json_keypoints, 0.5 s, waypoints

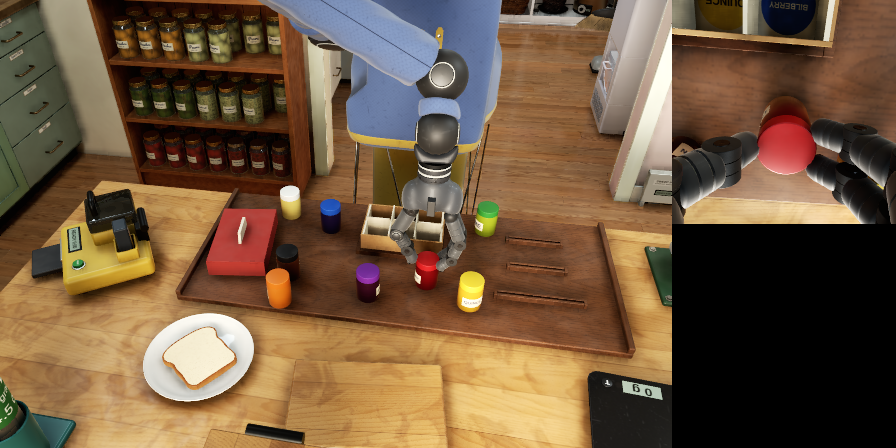R 718 109 948, 10 1 -100, -6 100 1, 36, tips 0 -30 176, 15 29 178, -15 28 178. Base. Camera 1587 163 1714, -76 -21 -62, -24 97 -3
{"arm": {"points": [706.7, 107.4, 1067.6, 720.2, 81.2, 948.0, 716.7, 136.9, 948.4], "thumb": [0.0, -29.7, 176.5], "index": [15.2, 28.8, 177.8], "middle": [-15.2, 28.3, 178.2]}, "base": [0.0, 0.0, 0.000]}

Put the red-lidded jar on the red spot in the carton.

{"arm": {"points": [699.4, 95.3, 1117.6, 712.5, 76.4, 998.1, 709.9, 117.4, 998.4], "thumb": [0.0, -18.1, 173.0], "index": [15.2, 20.6, 175.4], "middle": [-15.2, 19.0, 175.7]}, "base": [-0.3, 0.5, 0.000]}
